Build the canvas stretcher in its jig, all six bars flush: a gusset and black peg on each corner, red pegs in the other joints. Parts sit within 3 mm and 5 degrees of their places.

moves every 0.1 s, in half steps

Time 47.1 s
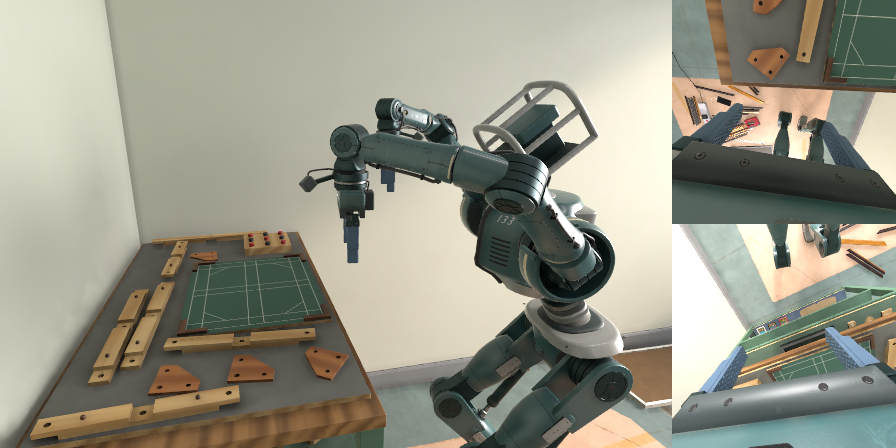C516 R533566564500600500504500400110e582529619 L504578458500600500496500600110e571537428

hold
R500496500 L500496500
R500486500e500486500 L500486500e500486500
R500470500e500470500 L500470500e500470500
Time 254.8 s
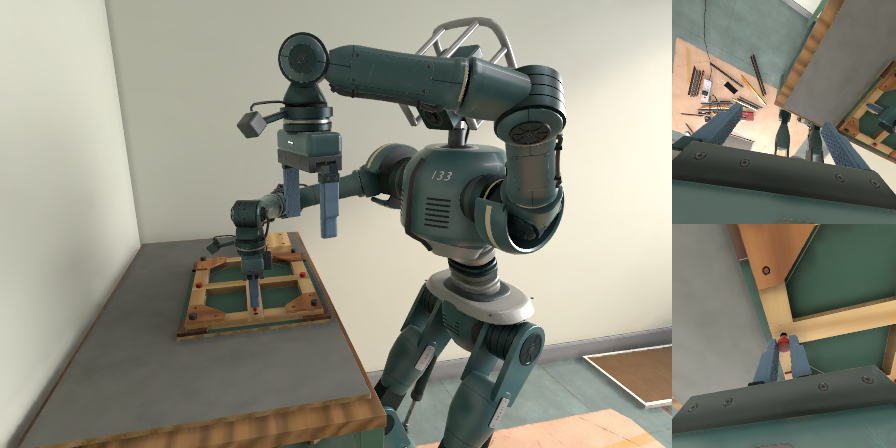C516 R448620484501600501478500598016e460574557 L488547399500600500453500588110e562506401

R500514500
R500514500
R500510500
hold
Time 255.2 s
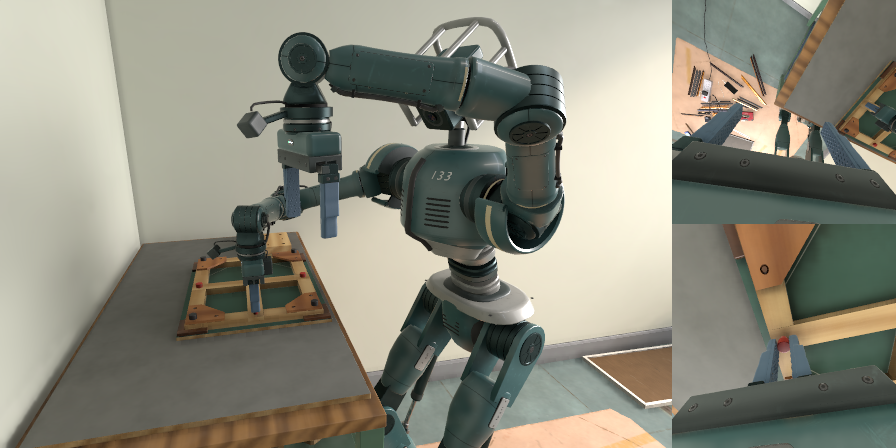C516 R448623485501600501478500598016e461575558 L488547399500600500453500588110e562506401

hold
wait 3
R500506500
R500510500
R500514500
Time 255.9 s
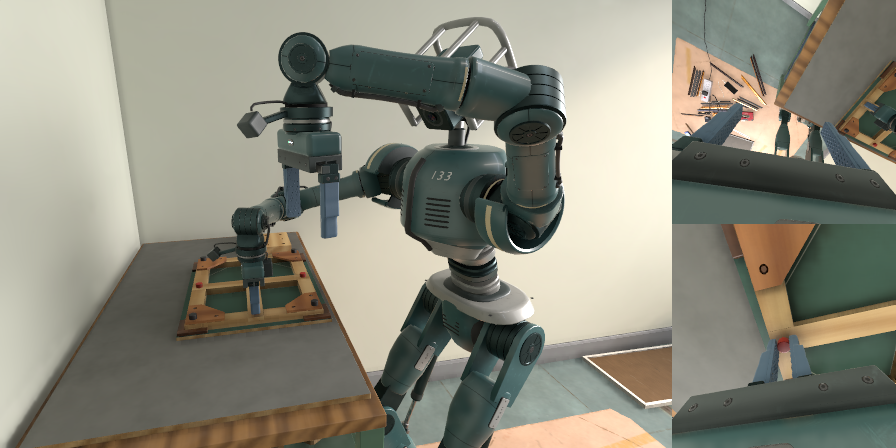C516 R448624484501600501478500598016e461576558 L488547399500600500453500588110e562506401

R500514500
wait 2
R500502500
hold
R500502500500500500516
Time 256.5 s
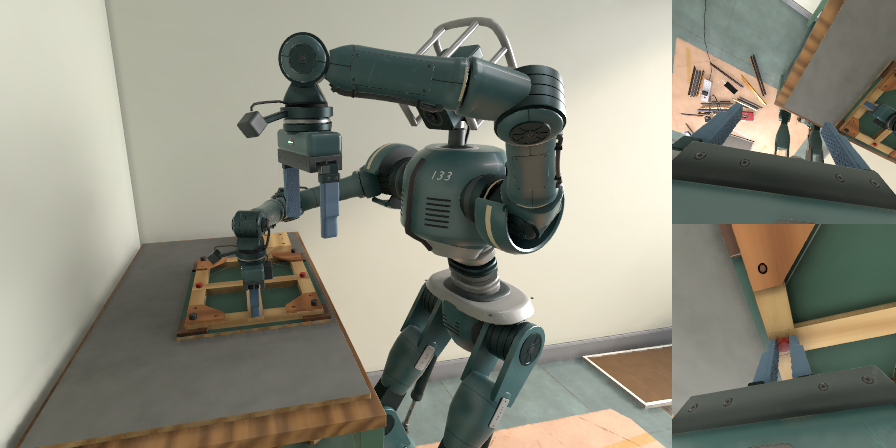C516 R448626485501600501478500598016e461577558 L488547399500600500453500588110e562506401

hold
hold
hold
R499498502
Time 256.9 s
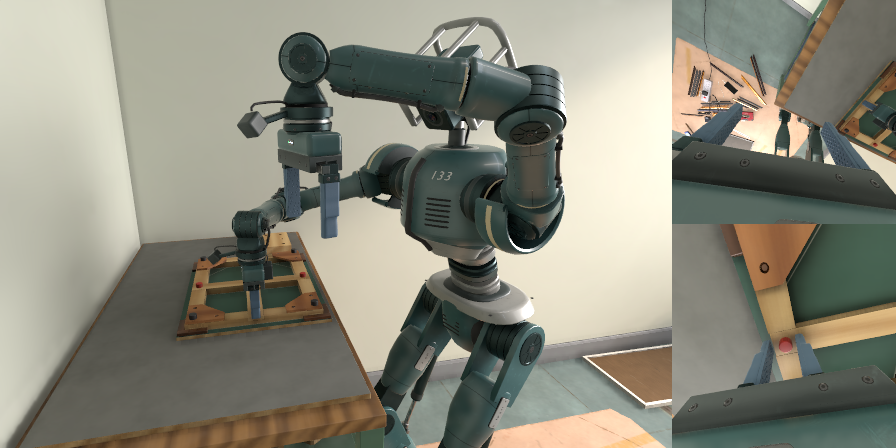C516 R448626484501600501478500598032e461577558 L488547399500600500453500588110e562506401

R499482502
R500464500
R500458500
R500464500
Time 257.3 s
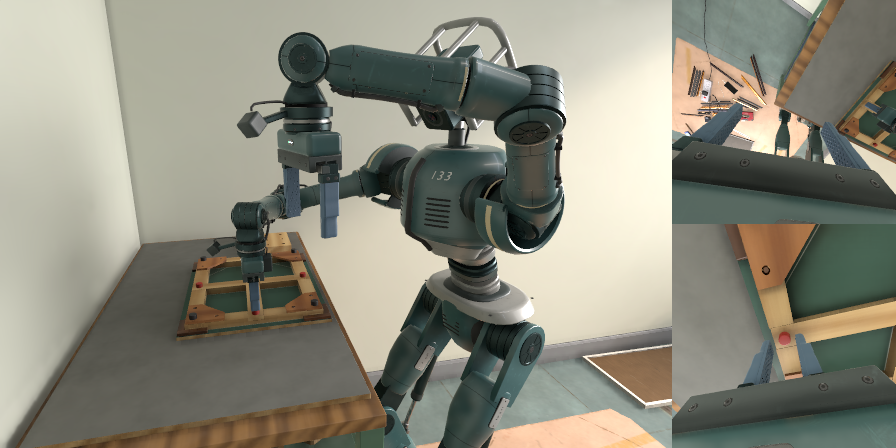C516 R448620485501600501478500598032e460574558 L488547399500600500453500588110e562506401

R500476500
R501484498
hold
R500498500
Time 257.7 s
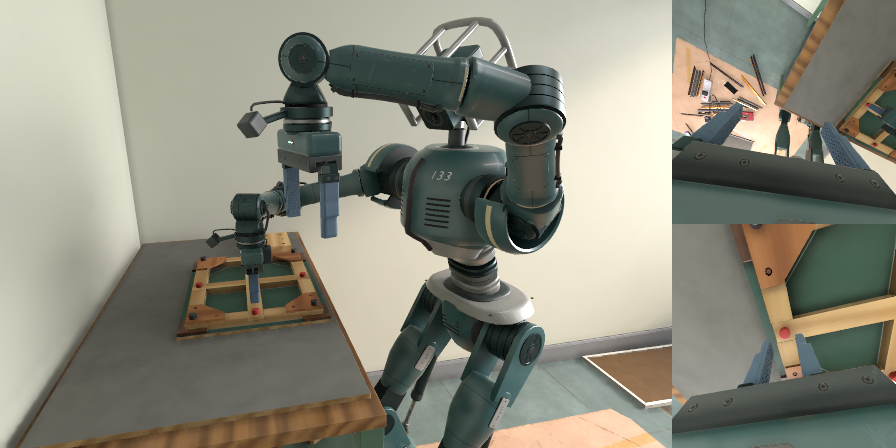C516 R448616484501600500478500598032e460572557 L488547399500600500453500588110e562506401

hold
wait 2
R503484504
R506466505
R510444507e492456507
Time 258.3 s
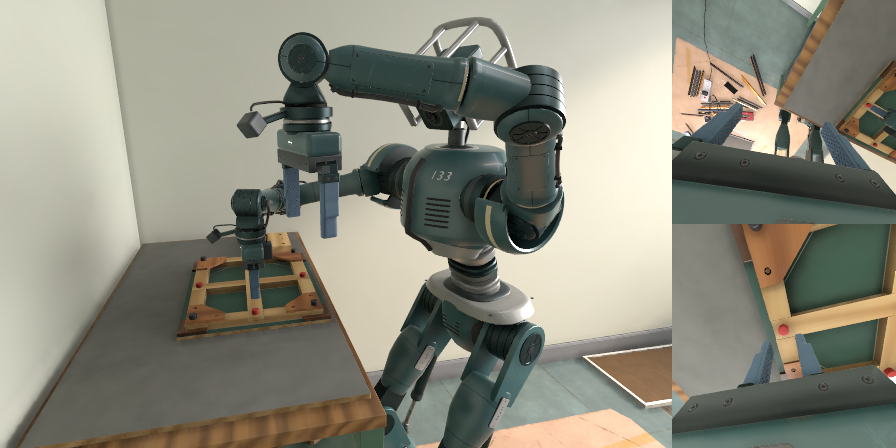C516 R449612485501600500478500598032e460571558 L488547399500600500453500588110e562506401

R512430508e490434511
R513428511e493432510
R513436511e496434509
R510452507e499454506
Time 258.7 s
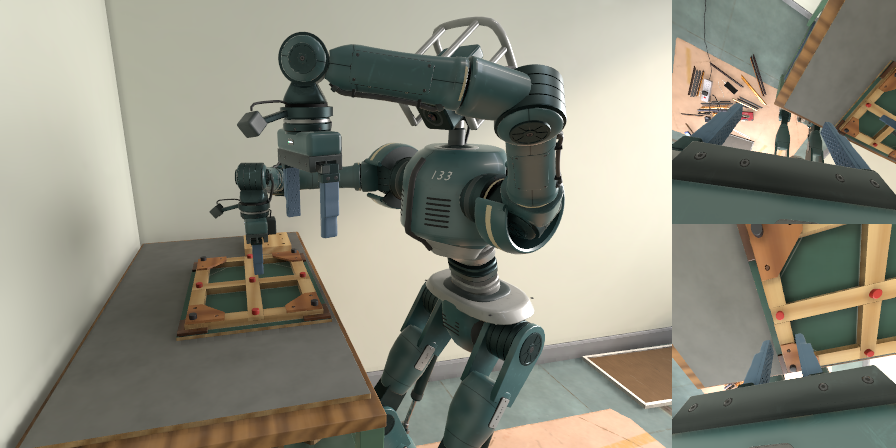C516 R451599487501600500478500598032e458557560 L488546399500600500453500588110e562506401

R505470503
R502486501
hold
hold
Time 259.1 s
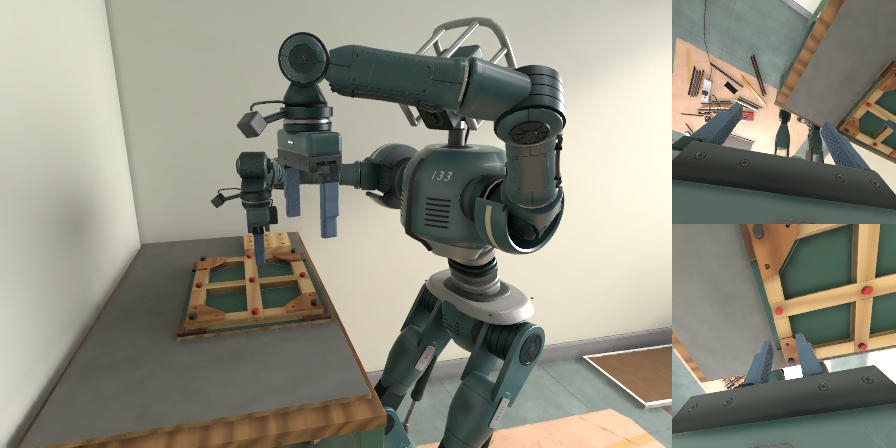C516 R452593487501600500478500598032e458554560 L488547399500600500453500588110e562506401

hold
hold
hold
hold
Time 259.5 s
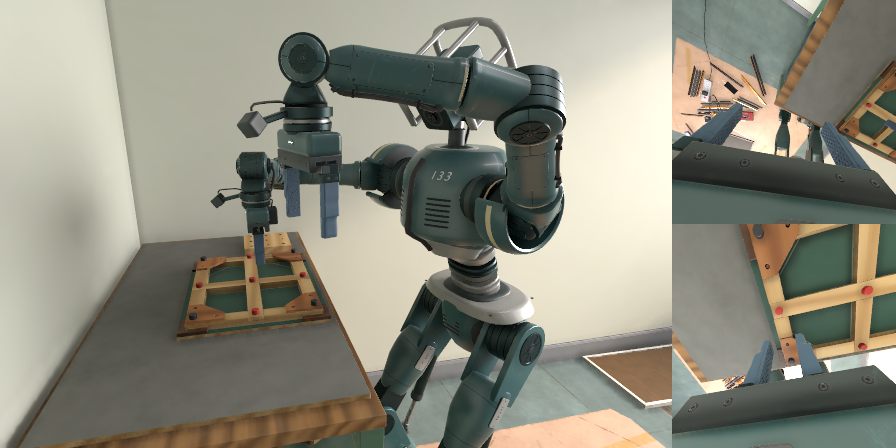C516 R452593487501600500478500598032e458554560 L488547399500600500453500588110e562506401

hold
hold
hold
hold
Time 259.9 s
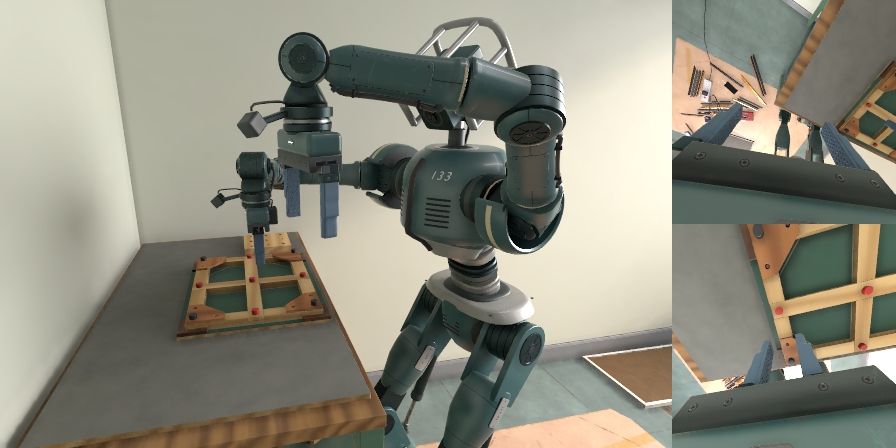C516 R452593487501600500478500598032e458554560 L488547399500600500453500588110e562506401

done
